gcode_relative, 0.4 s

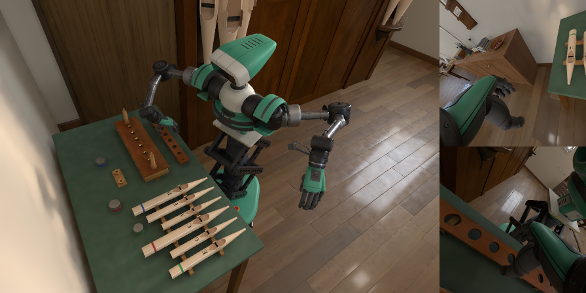R 285 -306 69, -1 0 -100, -98 22 1, 74, tips 15 2 125, 21 91 126, 4 91 125, -13 92 121, -28 94 108. L 303 537 282, 0 -1 -100, -87 -49 0, 62, tips 15 -9 125, 21 -85 126, 4 -86 125, -12 -86 122, -26 -84 111. Base. Camera 964 640 1093, -56 -44 -70, -67 74 6

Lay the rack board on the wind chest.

T1 G91 G1 X0.7 Y1.1 Z-28.0 A0.0 B0.0 C0.0 S74.1
